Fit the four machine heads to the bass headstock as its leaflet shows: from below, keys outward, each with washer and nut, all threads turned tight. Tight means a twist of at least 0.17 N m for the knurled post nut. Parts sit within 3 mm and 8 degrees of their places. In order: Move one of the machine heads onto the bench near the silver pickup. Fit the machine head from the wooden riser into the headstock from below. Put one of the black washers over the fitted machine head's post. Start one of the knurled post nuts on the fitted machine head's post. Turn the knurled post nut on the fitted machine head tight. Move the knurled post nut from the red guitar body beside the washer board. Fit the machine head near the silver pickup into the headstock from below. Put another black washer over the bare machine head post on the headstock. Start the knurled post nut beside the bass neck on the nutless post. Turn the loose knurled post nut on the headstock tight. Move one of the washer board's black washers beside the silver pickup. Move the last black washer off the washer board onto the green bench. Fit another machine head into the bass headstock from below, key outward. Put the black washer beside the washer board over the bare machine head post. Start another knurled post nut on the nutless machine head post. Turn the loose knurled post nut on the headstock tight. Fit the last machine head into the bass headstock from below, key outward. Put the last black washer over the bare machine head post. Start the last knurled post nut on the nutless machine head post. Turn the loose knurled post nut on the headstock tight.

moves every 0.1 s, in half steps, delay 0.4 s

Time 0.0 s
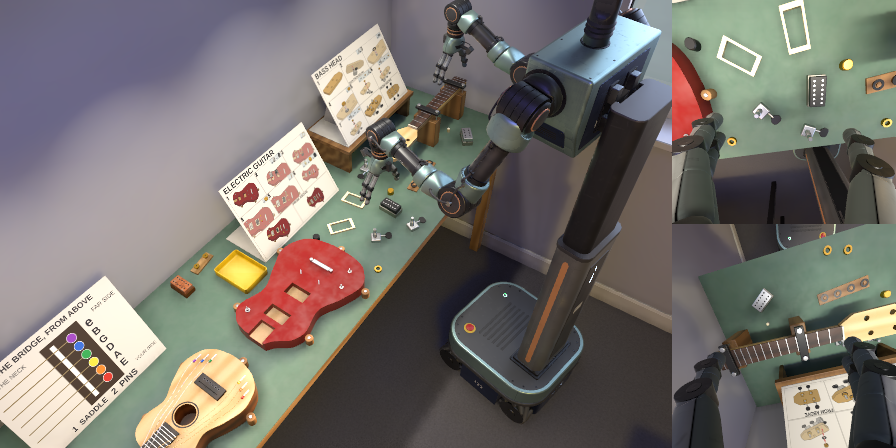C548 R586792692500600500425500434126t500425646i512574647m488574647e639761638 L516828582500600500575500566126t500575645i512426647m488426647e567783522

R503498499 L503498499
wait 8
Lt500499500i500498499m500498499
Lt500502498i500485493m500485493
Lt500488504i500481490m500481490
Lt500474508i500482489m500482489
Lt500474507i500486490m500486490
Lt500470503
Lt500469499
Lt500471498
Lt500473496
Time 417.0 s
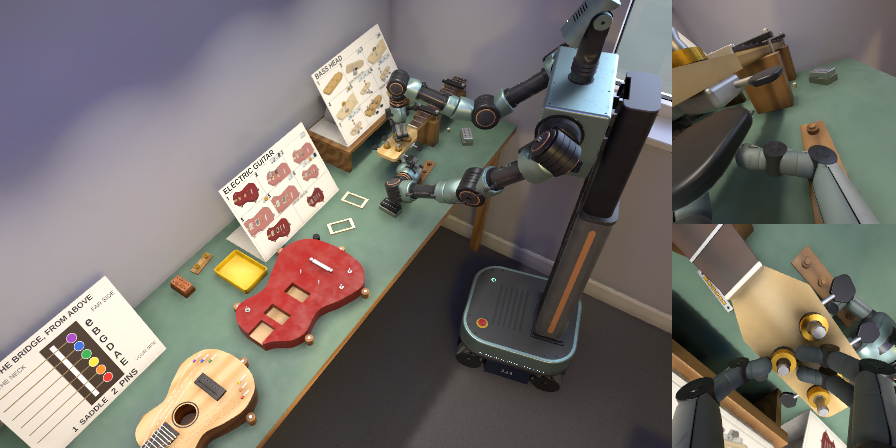C548 R535839661500600500528500404021t500481630i512518631m488518631e610800640 L555861651542521588580537453054t500472607i512401632m488400631e588810560

R503498499500590500500t500511494i500492495m500492495
R503496497502598501500t500511495i500491496m500491496
R503496497502598501500
R503498497499600502500
R503498499499600502500
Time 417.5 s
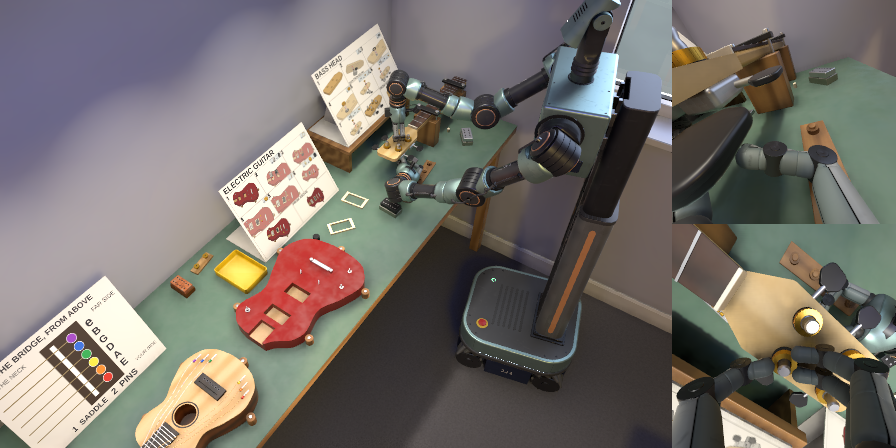C548 R535839661500600500501500400016t500482628i512515630m488515630e610800640 L555861651542521588580537453054t500472607i512401632m488400631e588810560

R504498499500600500500
R503498499500598500500
R503498499500598500500
R503498499500574500500
R503498499500536500500
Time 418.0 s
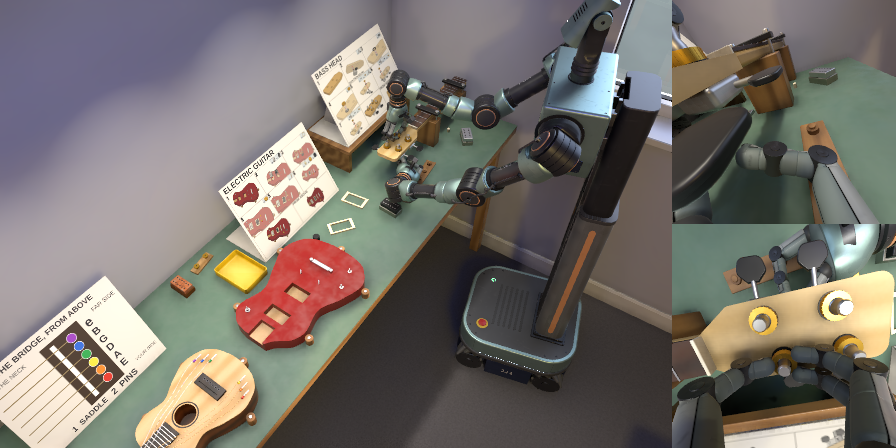C548 R535839661500600500422500438016t500483629i512515630m488515630e610800640 L555862651542521588580537453055t500472607i512401632m488400631e588810560

hold
hold
hold
Rt500510495
Rt500505498i500496498m500496498
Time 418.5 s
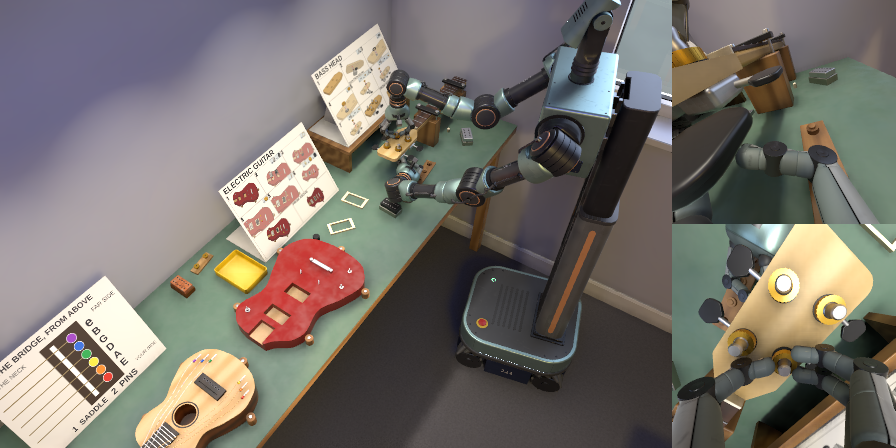C548 R535839661500600500400500493015t500483629i512515630m488515630e610800640 L555861651542521588580537453055t500472607i512401632m488400631e588810560

R503496499502492501500t500499500i500500501m500500501
R503496499502452501500t500498500i500502500m500502500
R503498497500410500500t500497500i500503500m500503500
R503498497500390500500t500496500i500504500m500505500
R503498499500384500500i500504500
R503496499500386500500
R503496499500384500500t500499500
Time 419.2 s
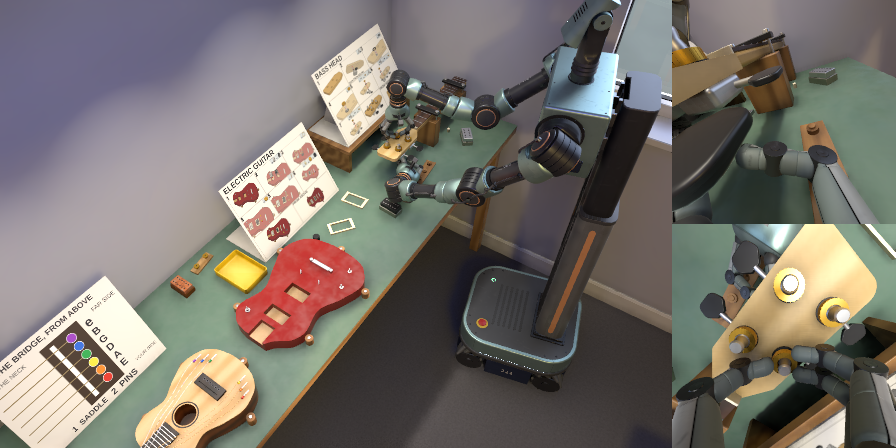C548 R535839661500600501402500479018t500481629i512515631m488516631e610800640 L555861651542521588580537453055t500472607i512401632m488400631e588810560

R504496499500384500500t500501500i500501500
R504496499502384501500t500501500
R503496499502414501500
R503498497500456500500
hold
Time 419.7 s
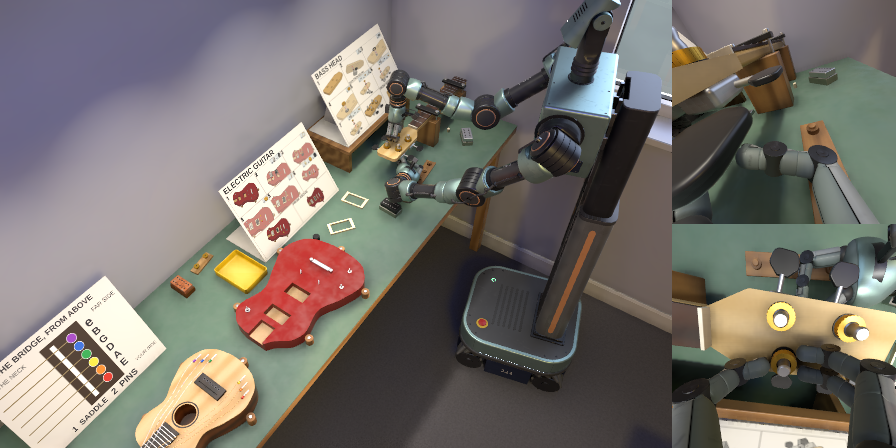C548 R535839661500600500468500405026t500477629i512520631m488521631e610800640 L555861651542521588580537453055t500472607i512401632m488400631e588810560

hold
R503496499i500499500m500499500
R503496499500498500500t500505501i500495500m500495500
R503496499500494500500
R503498499t500504500i500495500m500495500
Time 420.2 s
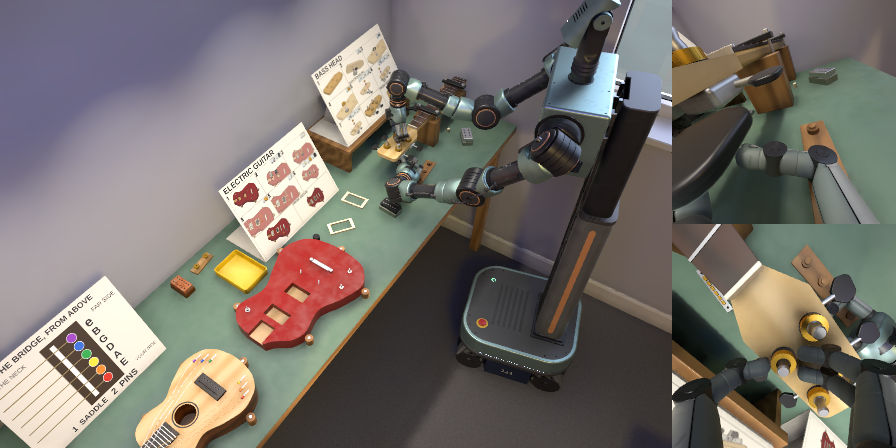C548 R535839661500600500528500404026t500478629i512521631m488521631e610800640 L555861651542521588580537453055t500472607i512401632m488400631e588810560

R503500497500504500500t500500499i500499499m500499499
R503500497500540500500t500506496i500495497m500495497
R503500497502576501500t500512492i500491494m500490494
R503498497500594500500t500508495i500494497m500493497
R503498499500598500500t500508496m500493497
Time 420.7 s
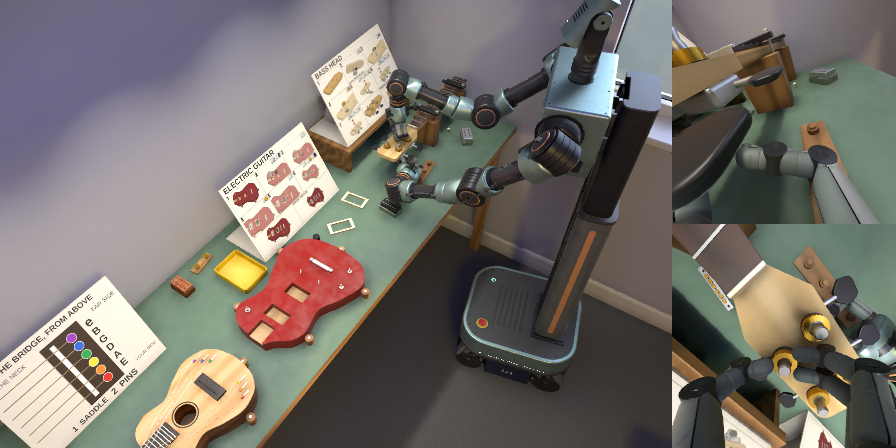C548 R535839661500600500530500405018t500481630i512516631m488516631e610800640 L555862651542521588580537453055t500472607i512401632m488400631e588811560

R503498499500600500500t500509495i500493496m500492496
R503498499502600501500t500508496i500494497m500493497
R503498499500600500500t500509495i500493496m500492496
R503498499499600502500m500493496
R503498499499600502500
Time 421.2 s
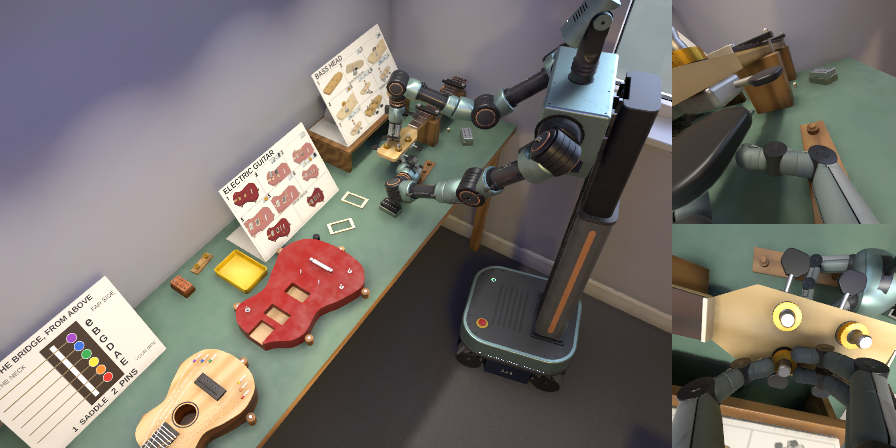C548 R535839661500600500459500409016t500482629i512515630m488516630e610800640 L555862651542521588580537453055t500472607i512401632m488400631e588811560

R503498499500594500500t500508496
R503498499500560500500
hold
hold
hold
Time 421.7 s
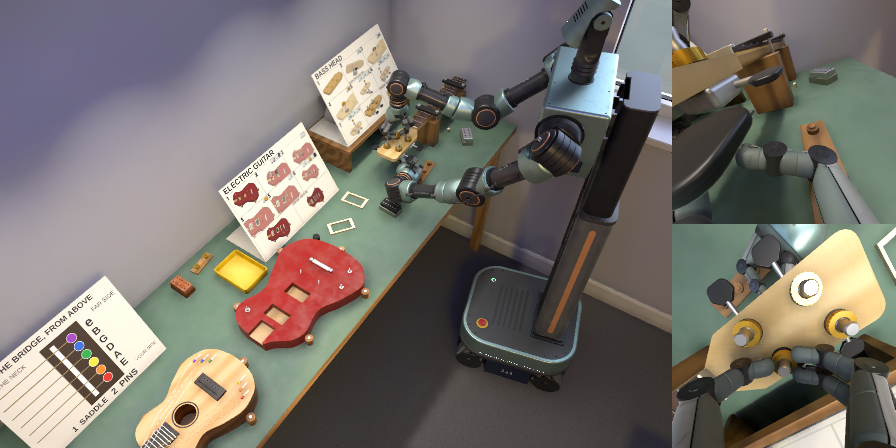C548 R535839661500600500403500475016t500482629i512515630m488516630e610800640 L555861651542521588580537453055t500472607i512401632m488400631e588810560

hold
R503496499t500506497i500495497m500494497
R503496499500494500500t500502499i500498499m500498499
R503496499500454500500t500499500i500501500m500501500
R504496499500410500500t500498500i500502500m500502500
R503498499502388501500t500497500i500504500m500504500
R503498499502386501500t500497500
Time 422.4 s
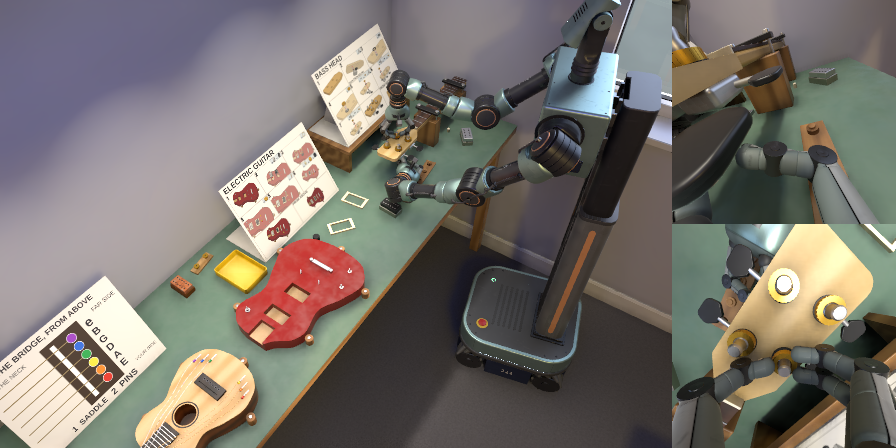C548 R535839661500600500400500492016t500482629i512515630m488516630e610800640 L555861651542521588580537453055t500472607i512401632m488400631e588810560

R503496497500384500500
R503496497501384498500i500502500m500502500
R503496499500384500500
R503496499500384500500i500502501
R504498499500414500500t500500501
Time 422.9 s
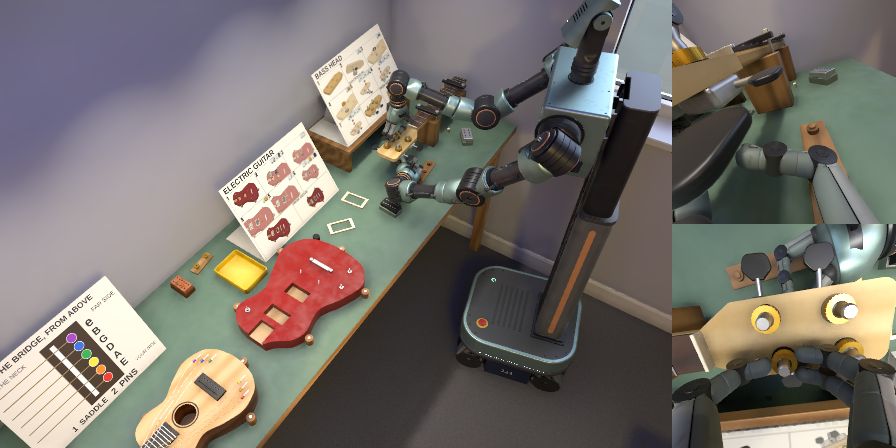C548 R535839661500600500440500420023t500479629i512518630m488519630e610800640 L555862651542521588580537453055t500472607i512401632m488400631e588810560

R503498499502458501500
hold
R503496497
hold
Rt500501500i500499500
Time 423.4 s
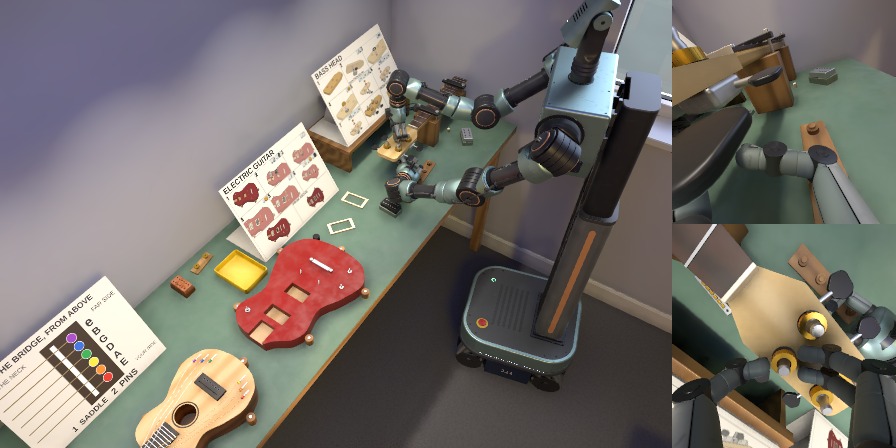C548 R535839661500600500526500403026t500478629i512521631m488521630e610800640 L555862651542521588580537453055t500472607i512401632m488400631e588810560

R503498499500498500500t500505500i500495500m500495501
R503498499500494500500t500505500
R504498499500494500500t500501500i500495500m500495500
Ri500499500m500499500
R503498497500524500500t500504497i500497498m500497498
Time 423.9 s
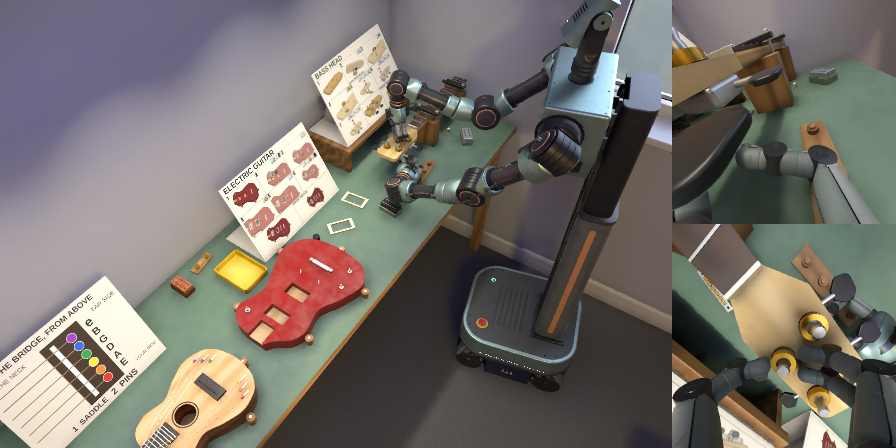C548 R535839661500600501528501404025t500479630i512520631m488521630e610800640 L555862651542521588580537453055t500472607i512401632m488400631e588810560

R503498499500564500500t500510494i500493496m500492496
R503498499500590500500t500509495m500493496
R503498499499598502500t500508496
R503498499499600502500t500509495i500493496m500493496
R503498499500600500500t500511495i500491496m500491496
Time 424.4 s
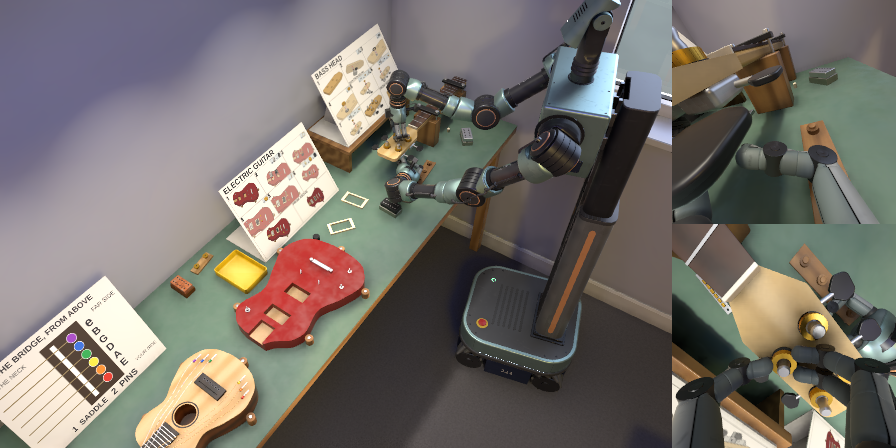C548 R535839661500600501518500402017t500481629i512515630m488515630e610800640 L555862651542521588580537453055t500472607i512401632m488400631e588811560

R503498499500600500500
R503498499500598500500
R503498499500600500500
R503498499500600500500i500490495m500490495
R503498499502576501500
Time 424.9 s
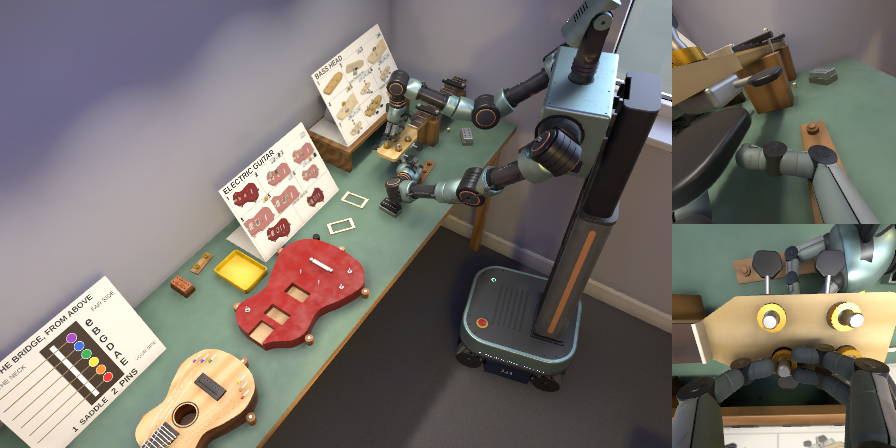C548 R535839661500600500435500424015t500483629i512515630m488515630e610800640 L555862651542521588580537453055t500472607i512400632m488400631e588810560

R503498499502534501500
R503498499500508500500
hold
Rt500510495i500491495m500491496
Rt500505498i500495498m500496498
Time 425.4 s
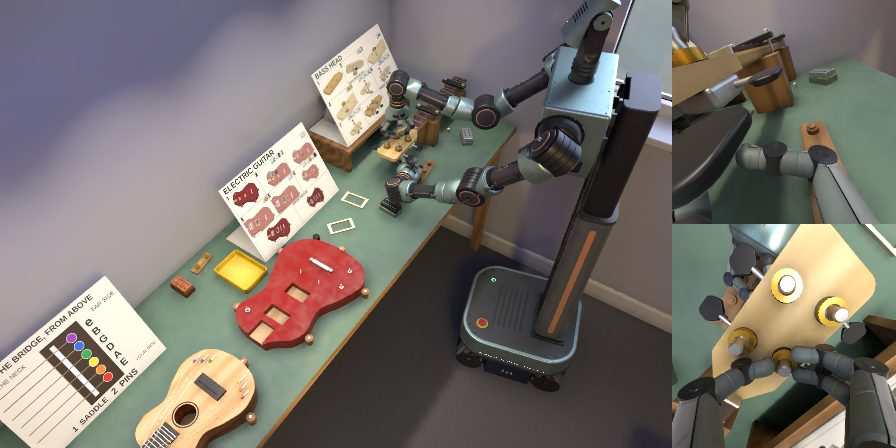C548 R535839661500600501400500492015t500483629i512515630m488515630e610800640 L555861651542521588580537453055t500472607i512401632m488400631e588810560

Rt500499500i500500501m500501500
R504498499500470500500t500498500i500502500m500502500
R504498499500426500500t500497500i500503500m500503500
R503498499500394500500t500496500i500504500m500504500
R503498499500386500500m500504500
R503496499500382500500i500503500
R503496497500384500500
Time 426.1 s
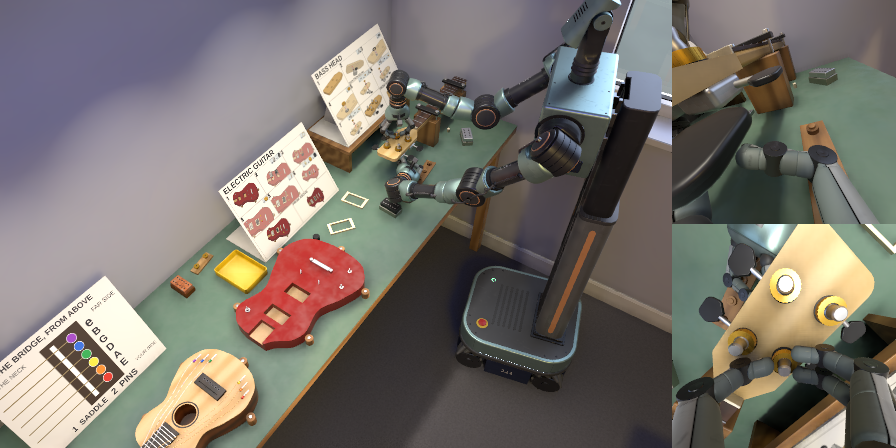C548 R535839661500600500401500485018t500481629i512515631m488516631e610800640 L555861651542521588580537453055t500472607i512400632m488400631e588810560

R503496497500384500500
R503496499500384500500i500501500
R503496499500400500500
R503498499502442501500t500501500
hold
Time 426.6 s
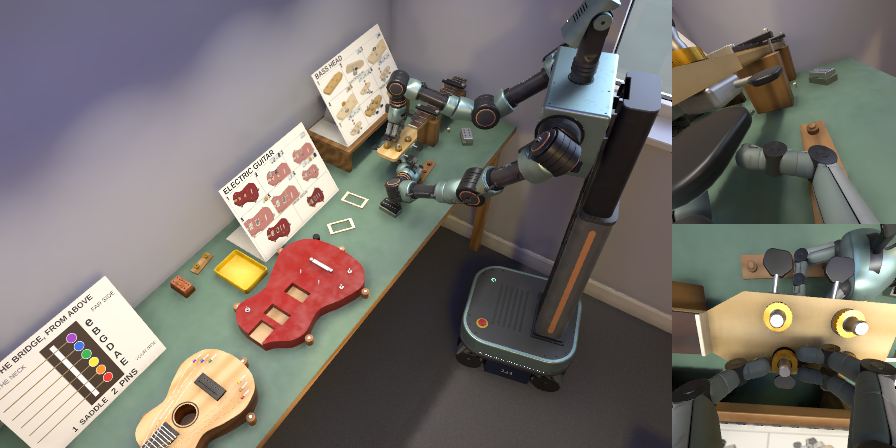C548 R535839661500600500460500408026t500477629i512520630m488521631e610800640 L555862651542521588580537453055t500472607i512401632m488400631e588810560

hold
hold
R503496499500496500500t500505500i500495500m500495500
R503496499500492500500
Ri500495500m500495500
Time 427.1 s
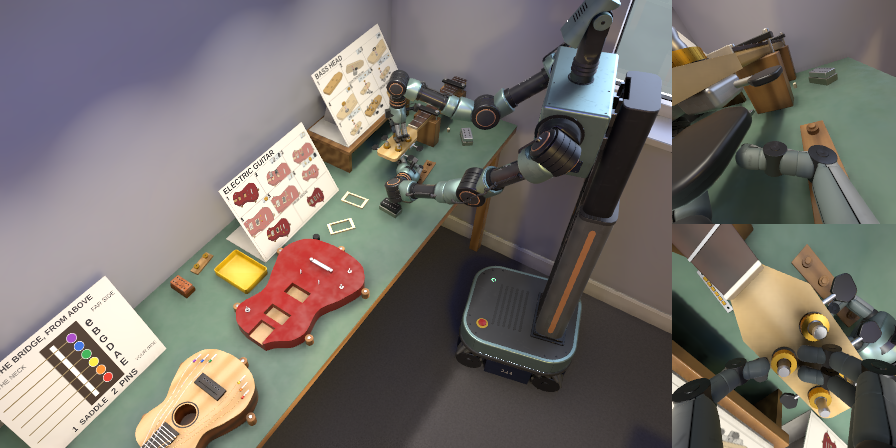C548 R535839661500600501528501404026t500478629i512521631m488521631e610800640 L555862651542521588580537453055t500472607i512401632m488400631e588811560

R505498497500504500500t500498500i500495500m500495500
R505500497500540500500t500504497i500496498m500496498
R503500497499578502500t500511494i500493496m500492495
R503498499499594502500t500512494i500494496m500492495
R503498499500600500500t500509495i500495497m500493496
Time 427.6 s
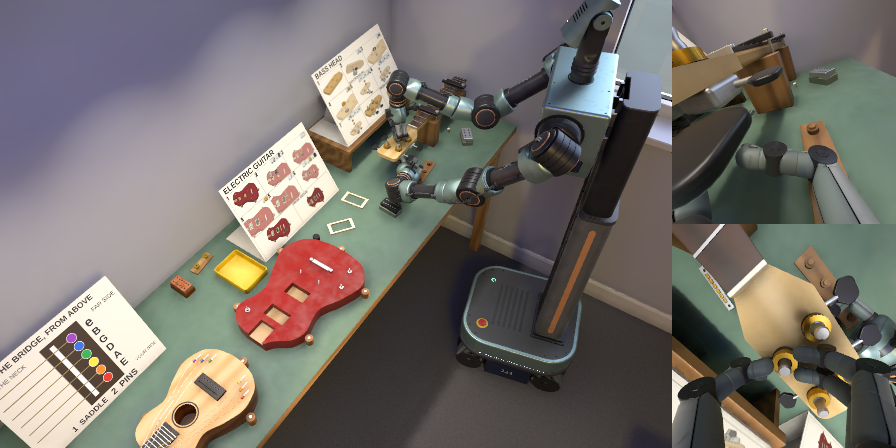C548 R535839661500600501531501405018t500481630i512516631m488517631e610800640 L555862651542521588580537453055t500472607i512401632m488400631e588811560

R503498499500600500500t500511494i500492496m500490495
R503498499500598500500t500511495m500489495
R503498499500600500500
R503498499500600500500
R503498499499600502500
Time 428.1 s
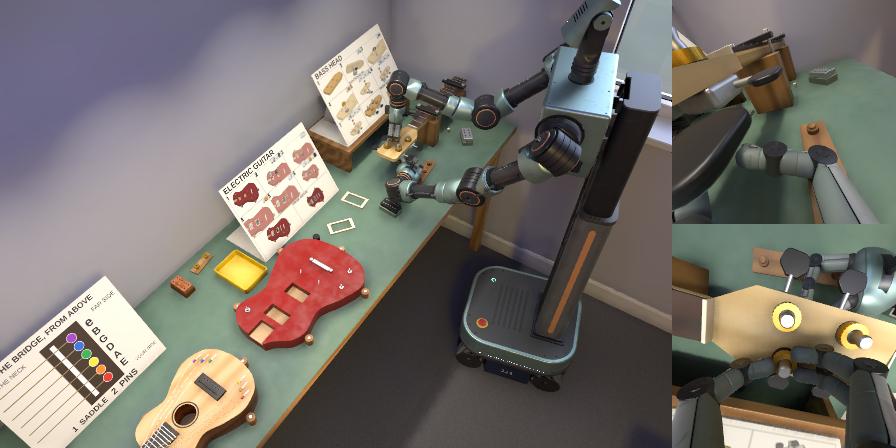C548 R535839661500600500459500409016t500482629i512514630m488516631e610800640 L555862651542521588580537453055t500472607i512400632m488400631e588810560

R503498499499592502500
R503498499500558500500
hold
R503498499500504500500
hold
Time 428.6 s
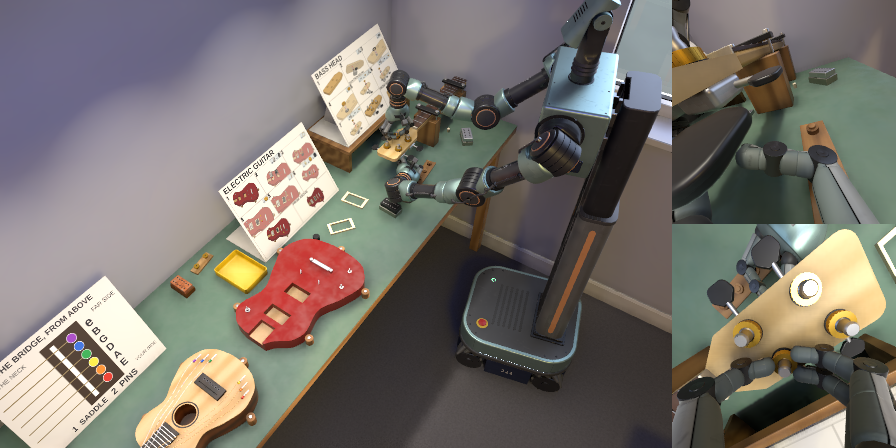C548 R535839661500600500403500476016t500483629i512514630m488516631e610800640 L555861651542521588580537453055t500472607i512400632m488400631e588810560

hold
Rt500508496i500493497m500491496
R503496499500492500500t500503499i500498499m500497499
R503498499500452500500t500499500i500501500m500501500
R503498499502410501500t500498500i500502500m500502500
R503498499502390501500t500496500i500504500m500504500
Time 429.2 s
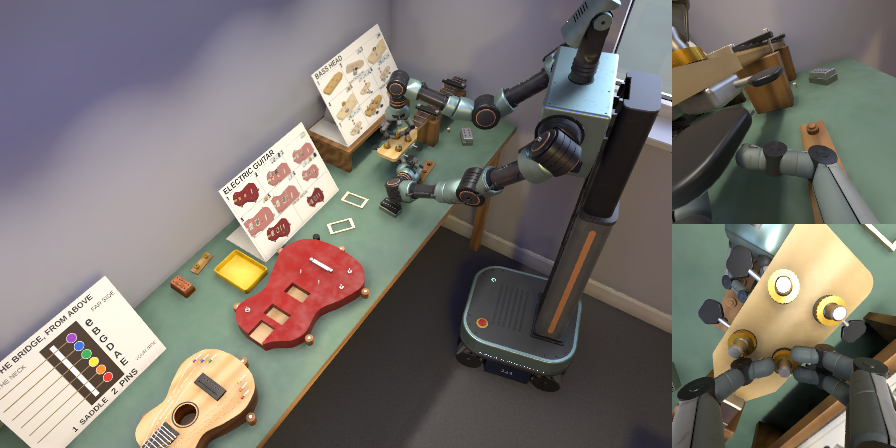C548 R535839661500600500400500493016t500483629i512514630m488516631e610800640 L555861651542521588580537453055t500472607i512400632m488400631e588810560

R503498499500384500500t500496500i500504500m500504500
R503496499500384500500
R504496499500384500500t500499500i500503500
R504496499500384500500
R503496499500386500500
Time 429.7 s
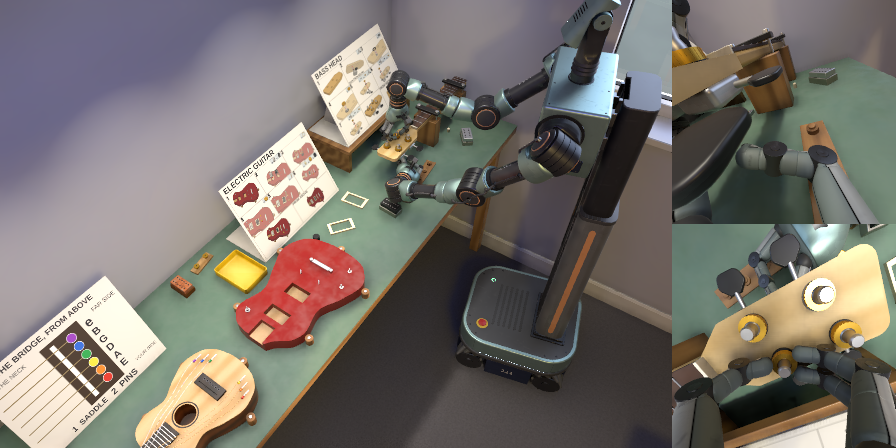C548 R535839661500600501418500443021t500480629i512516630m488518631e610800640 L555861651542521588580537453055t500472607i512400632m488400631e588810560

R503496499500414500500
R503498499500458500500
R503498499
hold
Rt500502500i500499500m500498499
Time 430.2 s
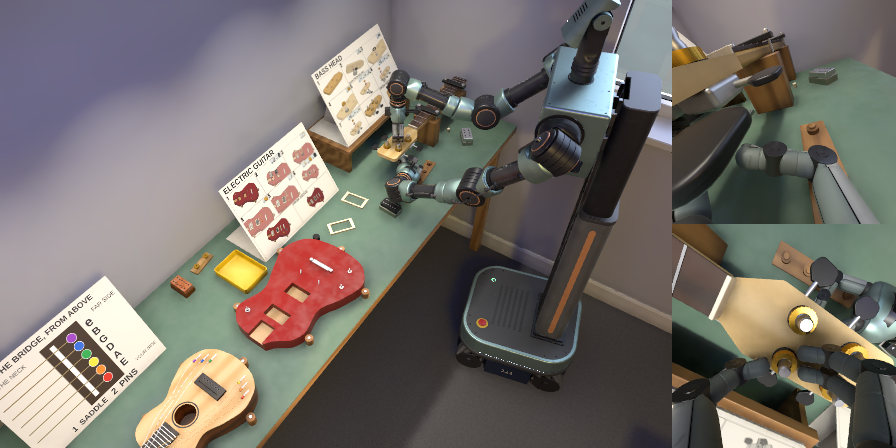C548 R535839661500600500509500400026t500477629i512521631m488521631e610800640 L555862651542521588580537453055t500472607i512400632m488400631e588810560

R503496497502498501500t500506500i500495500m500494499
R503496497502494501500
R503498499500494500500i500495500m500495500
R503500499t500498500i500498500m500499500
R503500497500524500500t500504497i500496498m500496498
R505500497500564500500t500509494i500493496m500492495
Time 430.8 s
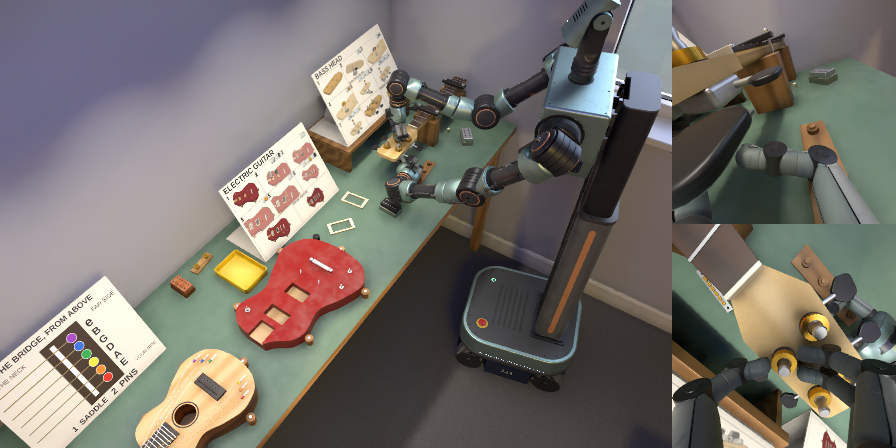C548 R535839661500600500528500404023t500480629i512519631m488519631e610800640 L555862651542521588580537453055t500472607i512400632m488400631e588810560

R504500499500590500500t500506497i500496498m500495498
R504498499500598500500t500507497i500496498m500494498
R503498499500598500500t500508496i500494497m500493497
R503498499500600500500t500509495i500493496m500492496
R503498499500600500500t500508496i500494496m500493496
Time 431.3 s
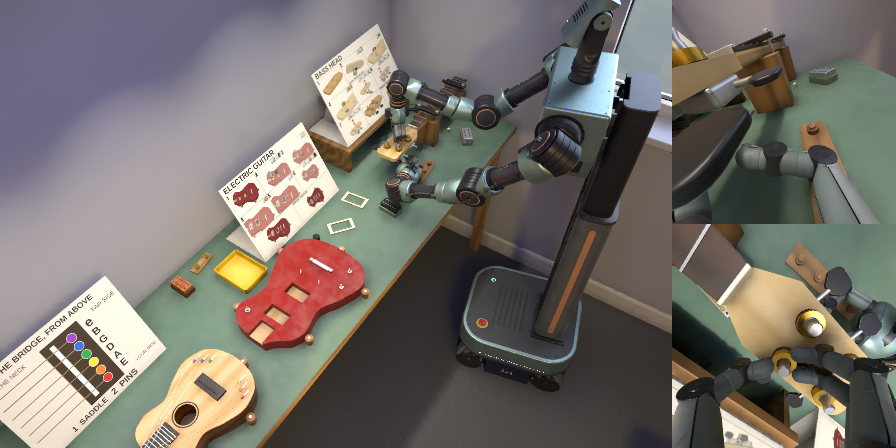C548 R535839661500600500510500401016t500482628i512514630m488515630e610800640 L555862651542521588580537453055t500472607i512400632m488400631e588810560

R503498499499600502500
R504498499501600503500
R504498499500598500500
R503498499500576500500
R503498499500536500500t500508496i500493496m500491496
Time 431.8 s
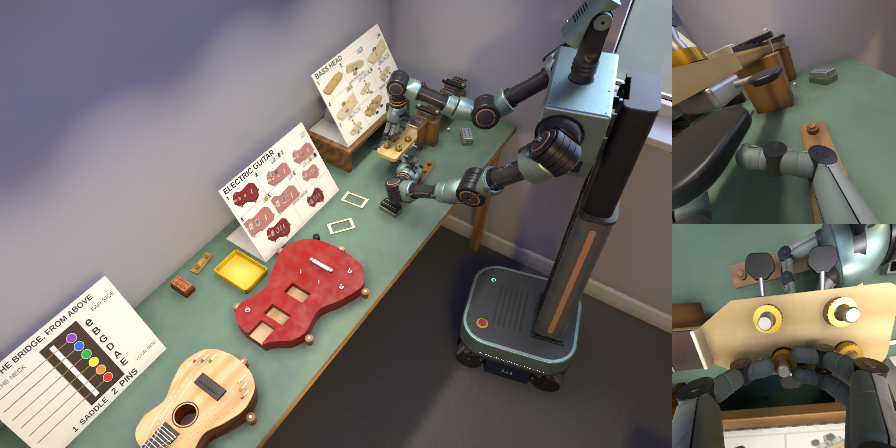C548 R535839661500600500429500430016t500482628i512514630m488515630e610800640 L555862651542521588580537453055t500472607i512400632m488400631e588810560

hold
Rt500509495m500491495
hold
hold
Rt500506497i500494497m500493496
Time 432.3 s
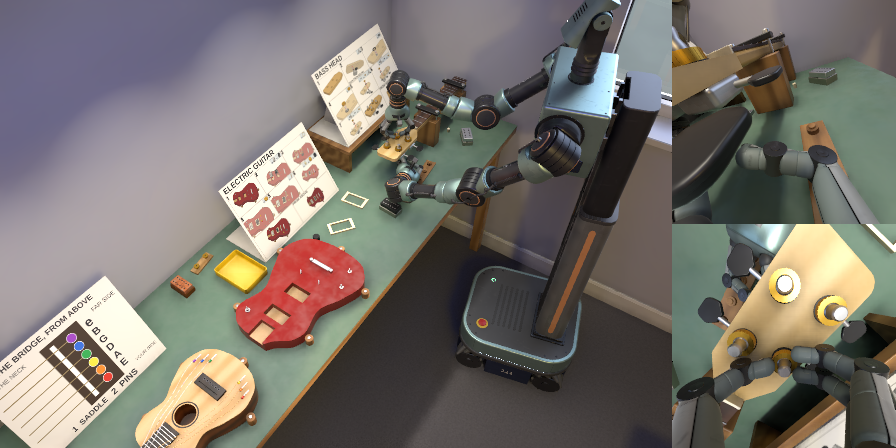C548 R535839661500600500400500493016t500482628i512515630m488516630e610800640 L555862651542521588580537453055t500472607i512400632m488400631e588810560

R503500499
hold
Rt500507497
Rt500509496i500493496m500491496
Rt500510495i500491495m500490495
Rt500508496i500493496m500493496
R504498501t500502499i500498499m500498499
R504498501500490500500t500499500i500501500m500501500
R502498501500448500500t500497500i500503500m500502500
R503500499500408500500t500496500i500504500m500504500
R503498499500390500500
R503496497500386500500t500498500
R503496499500382500500i500502500m500502500
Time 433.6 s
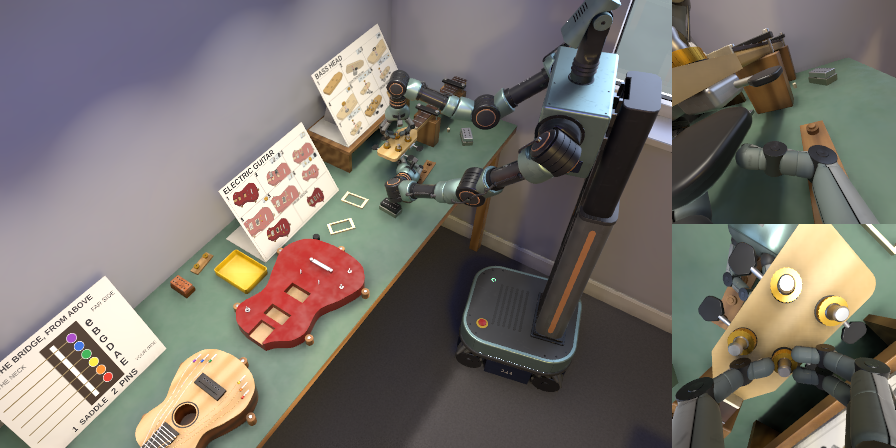C548 R535839661500600500401500486017t500481628i512515630m488516630e610800640 L555861651542521588580537453055t500472607i512400632m488400631e588810560

R503496499500382500500t500500501
R503496499500384500500i500502501
R503496497502388501500
R503498497502418501500
R503498499500462500500
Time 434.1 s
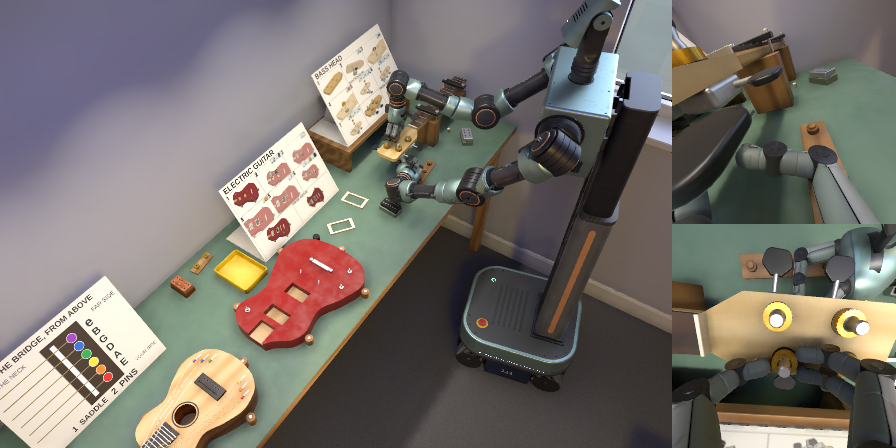C548 R535839661500600500461500408025t500478628i512519630m488520630e610800640 L555862651542521588580537453055t500472607i512400632m488400631e588810560

hold
R504496499
hold
Rt500502500i500498500m500499500
R503498499500498500500t500506500i500495500m500496500
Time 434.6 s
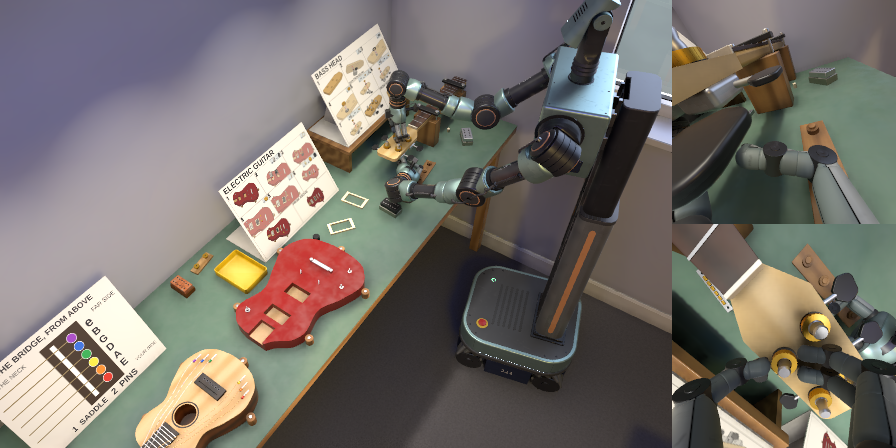C548 R535839661500600500528500404026t500478629i512521631m488520630e610800640 L555862651542521588580537453055t500472607i512400632m488400631e588810560

R503498499500494500500t500505500i500495500
Rt500499500i500495500m500496501
R503498497i500496500m500499501
R503498497500528500500t500503498i500497499m500497499
R503500499500568500500t500511495i500494496m500493496
R503498499500592500500t500516491i500490493m500488493
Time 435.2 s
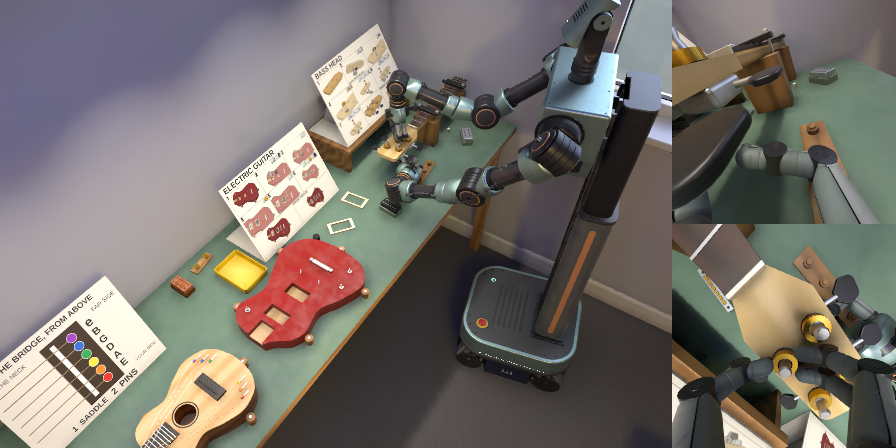C548 R535839661500600500530500405019t500482630i512517631m488518630e610800640 L555862651542521588580537453055t500472607i512400632m488400631e588810560

R503498499501598503500t500514492i500490494
R503498499501600503500t500515492i500488494m500487493
R501498498500600500500t500514492
R501498498500598500500i500489494
R502498501500600500500t500513493m500488494
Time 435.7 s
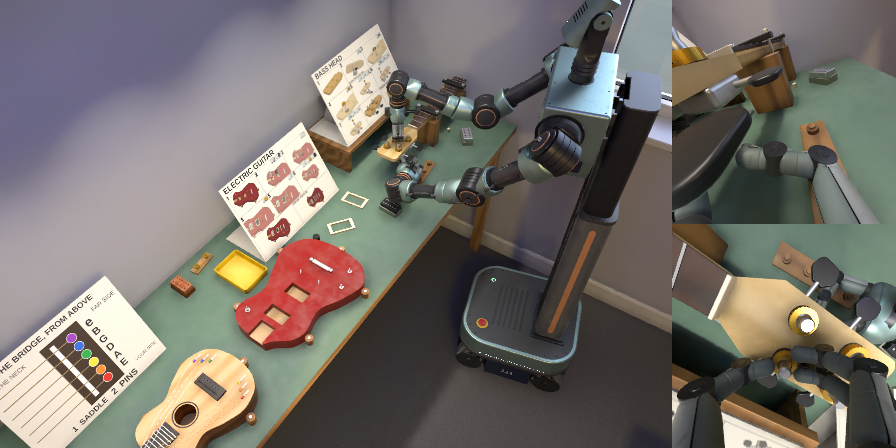C548 R535839661500600500491500400016t500483629i512514630m488517630e610800640 L555862651542521588580537453055t500472607i512400632m488400631e588810560

R502498501500600500500i500490495 Li500494494
R502498501500598500500t500512494
R502498501499570502500m500489494
R502498501499532502500
Ri500491495
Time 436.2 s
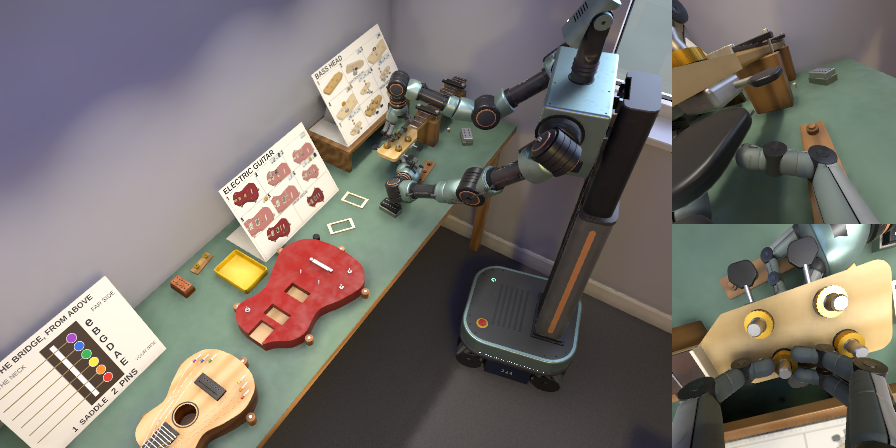C548 R535839661500600500416500446016t500483629i512515630m488517631e610800640 L555861651542521588581536453055t500472607i512400632m488400631e588810560

Rt500511494
Rt500510495i500492496m500490495
Rt500505498i500496498m500495498
R502496501502498501500t500499500i500501500m500501500
R502496501502466501500t500498500i500502500m500502500
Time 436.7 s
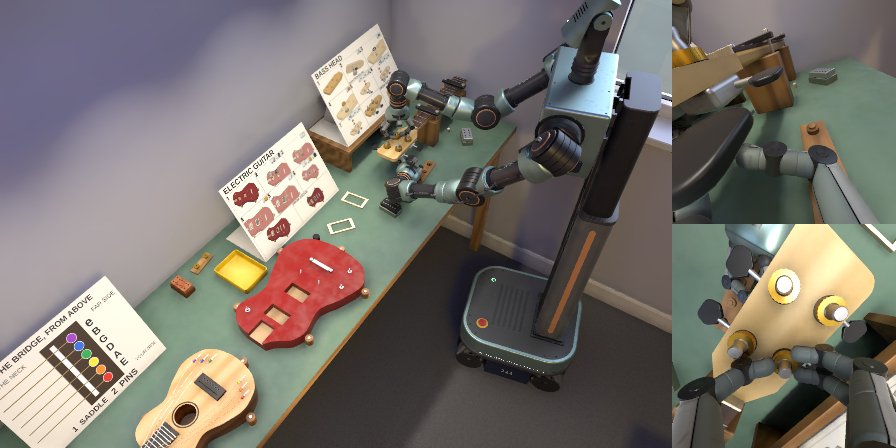C548 R535839661500600500400500493016t500483629i512514631m488517631e610800640 L555861651542521588580536453055t500472607i512401632m488400631e588810560

R502498501500420500500t500497500i500503500m500503500
R502498501500392500500t500496500i500504500m500504500
R502498501500386500500
R504496499500386500500t500499500i500503500
R505496497500384500500
R503498497502384501500i500502500
R503498497502386501500
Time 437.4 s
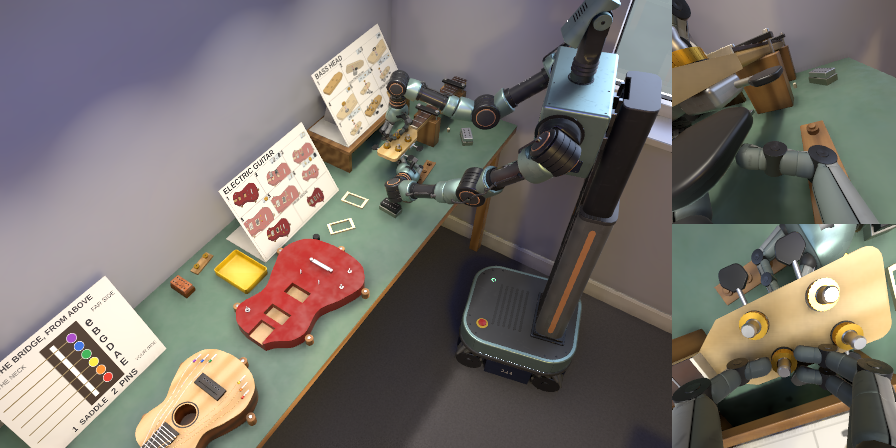C548 R535839661500600500420500439024t500478629i512518631m488520631e610800640 L555861651542521588580537453055t500472607i512401632m488400631e588810560

R503496499500400500500
R503496499500446500500
hold
R503498497500498500500
hold
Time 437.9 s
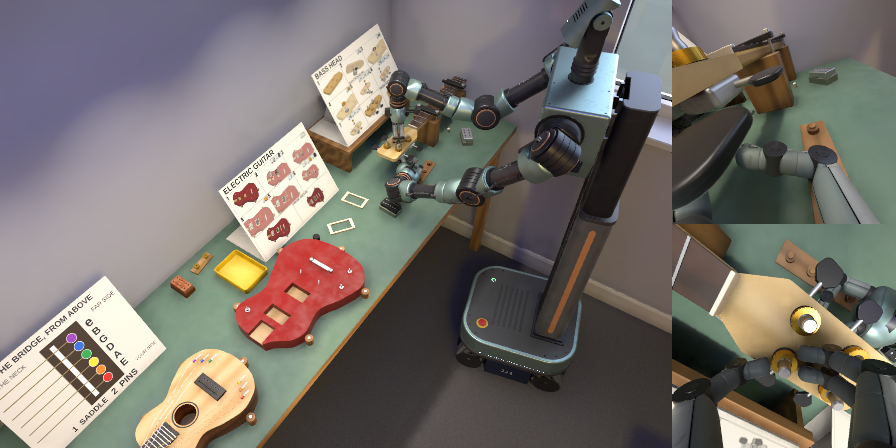C548 R535839661500600500513500401026t500478629i512521631m488521631e610800640 L555861651542521588580537453055t500472607i512401632m488400631e588810560

hold
R504496499500496500500t500505501i500495500m500495500
R504496499500494500500
Ri500495500m500495500
R503500497500504500500t500498500i500495500m500495500
R503500497500538500500t500503497i500497498m500497498
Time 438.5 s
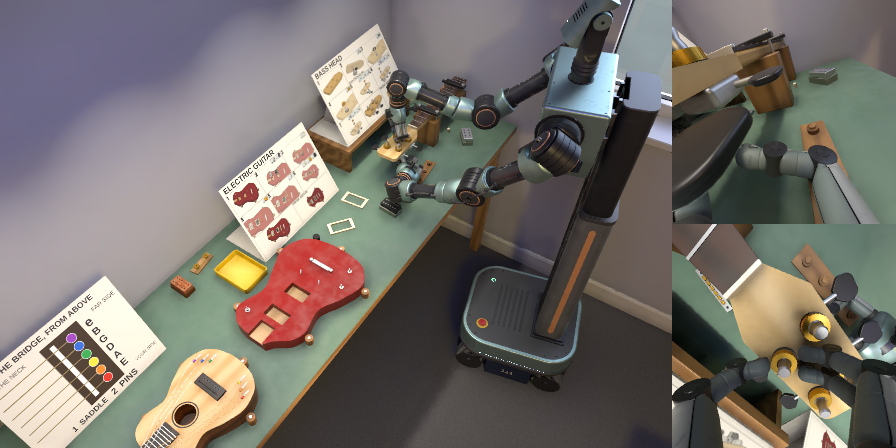C548 R535839661500600500528500404026t500478629i512521631m488521631e610800640 L555861651542521588580537453055t500472607i512401632m488400631e588810560

R503500499502576501500t500510494i500493496m500493496
R503498499502596501500t500516490i500490494m500489493
R503498499500600500500t500514492
R503498499500598500500m500488494
R503498499500600500500t500511494i500492496m500490495
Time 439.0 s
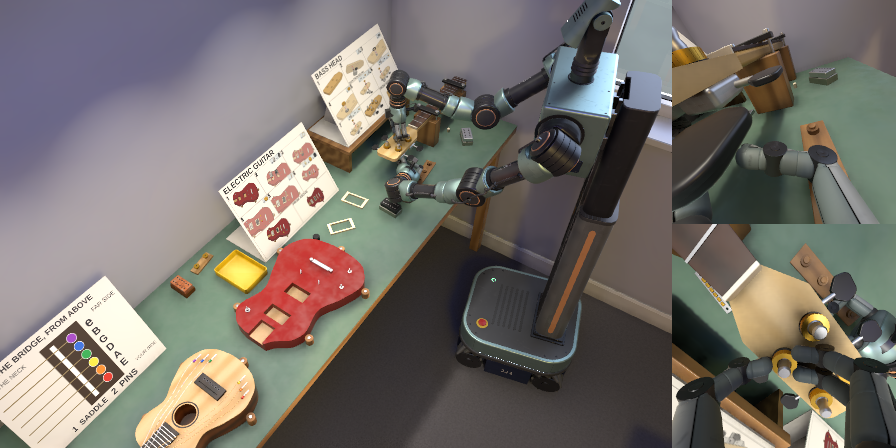C548 R535839661500600500520500402018t500480630i512515631m488516631e610800640 L555861651542521588580537453055t500472607i512401632m488400631e588810560

R503498499499598502500t500512494i500491496m500489495
R502498501499598502500t500510495i500492497m500490496
R502498501500600500500t500511494i500491496m500489495
R502498501500592500500t500512493
R502498501500558500500m500488494
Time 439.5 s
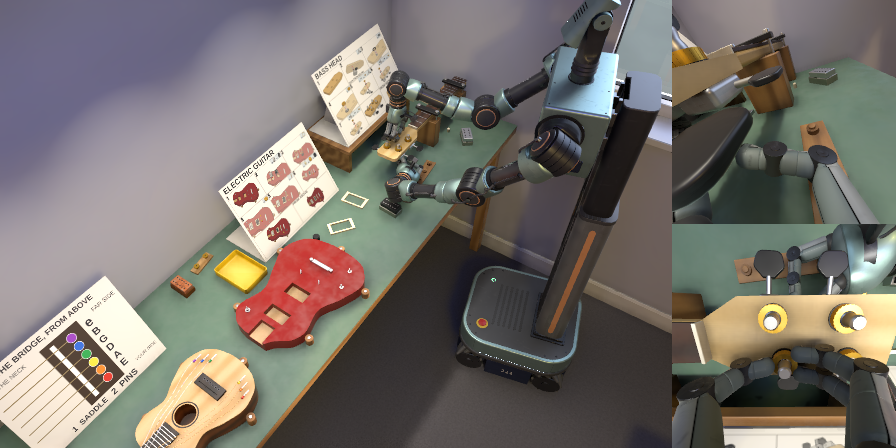C548 R535840661500600500436500423016t500482629i512515630m488516630e610800640 L555861651542521588580537453055t500472607i512401632m488400631e588810560

R502498501500522500500t500512494m500489494
hold
hold
Rt500509496i500494497m500492496
R502496501502492501500t500503499i500498499m500497499
